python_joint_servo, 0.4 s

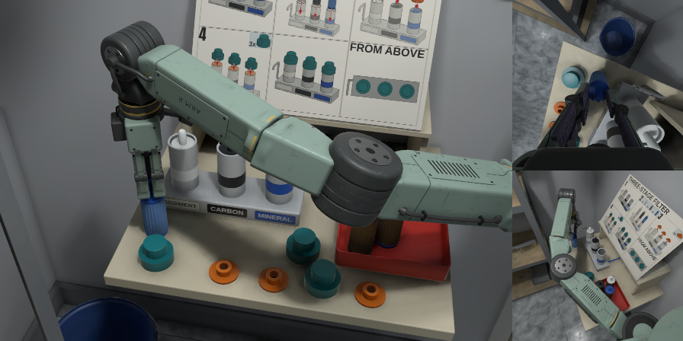R joints -46 109 88 58 75 101 132, 839 164 124, 0 0 -100, 55 -84 0, 29. Torso joints 557. Base. Camera 398 799 791, 28 -71 -65, -93 -38 1
arm.servo_j([-0.796, 1.897, 1.543, 1.020, 1.306, 1.759, 2.306])
arm.gripper.move(0.029)
torso.move(0.557)
base.move(0.000, 0.000, 0.000)

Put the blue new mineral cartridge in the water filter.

arm.servo_j([-0.798, 1.895, 1.544, 1.026, 1.306, 1.756, 2.302])
